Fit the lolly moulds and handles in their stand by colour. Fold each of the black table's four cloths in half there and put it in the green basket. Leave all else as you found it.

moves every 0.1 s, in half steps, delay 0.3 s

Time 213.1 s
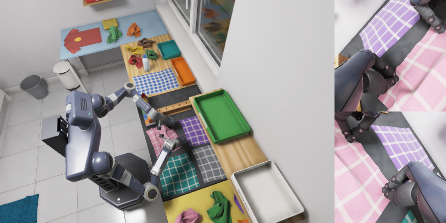C555 R498831399499600500566501575000t515543624i524546624m506545623r490542556l478542551e450799310 L482831436500600500401500487000t515455623i524455624m506453624r490458556l478458551e404777493

Li494515492
hold
hold
hold
hold
Li494514493
hold
hold
hold
L500500500
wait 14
R504500502 L504500502
R508500502 L512500503
R510500504 L514500505
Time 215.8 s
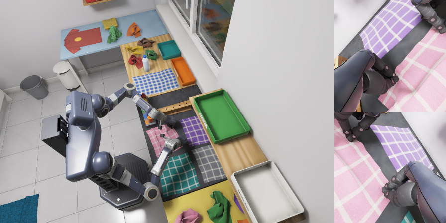C555 R499831399500600500566500575000t515543624i524546624m506545623r490543556l478542551e450799310 L483831436500600500401500487000t515455623i523455624m506453624r490457556l478458551e404777492

R510500504 L514500505
R510500502 L514500505
R510500502 L514500503
R510500502 L514500503
R510500502 L514500503
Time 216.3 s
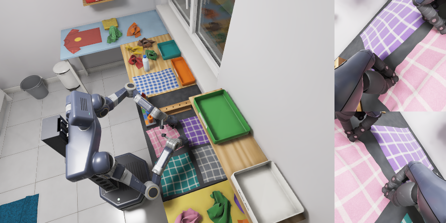C555 R501831400499600500566500575000t515543624i524546624m506545623r490543556l478542551e451798311 L487831438500600500401500487000t515455623i523455624m506453624r490457556l478458551e405777492

R510500502 L514500505e508492498
R510500504 L512500505
R510500504 L514500505
R510500502 L514500505
R510500502 L514500505
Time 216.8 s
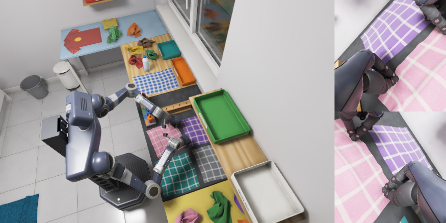C555 R504831400499600500566501575000t515543624i524546624m506545623r490543556l478542551e452797312 L491831439500600500401500487000t515455623i523455624m506453624r490457556l478458551e407776491

R508500502 L512500503
R504500502 L508500502
hold
R500500500
L498500500
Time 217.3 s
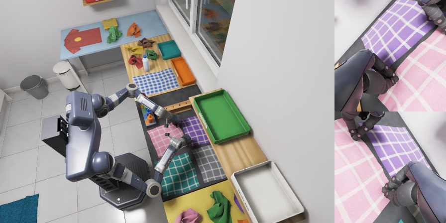C555 R507831401499600500566501575000t515543624i524546624m506545623r490543556l478542551e454796314 L495831440500600500401500487000t515455623i523455624m506453624r490457556l478458551e409776489

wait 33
R498496500t504527486i495488494m499492495r500500501l500500501 L498496500t504474486i495511494m499511493r500501501l500500501
R498490500t502515494i498497498m500499498r499500503l501498503 L498490500t502487494i498503498m500503497r500500503l500500503
R498482500t500493500i500511501m501515502r500498508l501498507e508488496 L498482500t501508500i500488501m501488501r500502505l501502506
R494476498t500495501i500508501m501510502r500498505l500499504 L494476498t500506502i501490502m501493502r500502508l501502507
R492470496t499487501i500513500m501515502r500499503l500499502 L490470496t500514502i500487501m500488502
R488466497t500494501i500506500m500505501r500500502l500500502 L486466495t500508501i499494500m500495501r500501504l500501503
